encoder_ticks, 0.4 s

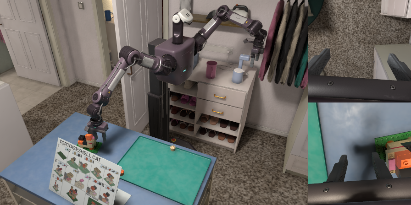R joints 14 129 -112 84 4 44 -27, -61 -708 983, 0 1 -100, -96 -27 -1, 46. L joints -30 147 32 89 -78 47 125, 491 322 1198, 0 0 -100, 0 100 0, 110. Torso joints 766. Base. Camera 883 -1458 2036, -48 67 -57, 82 57 -3
2210,3510,770,3005,2093,2551,1745,46,1711,3726,2414,3059,1163,2587,3474,110,766,0,0,2048

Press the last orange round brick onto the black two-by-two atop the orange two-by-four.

2154,3437,949,2960,1985,2529,1862,46,1712,3725,2414,3060,1162,2587,3474,110,766,0,0,2048
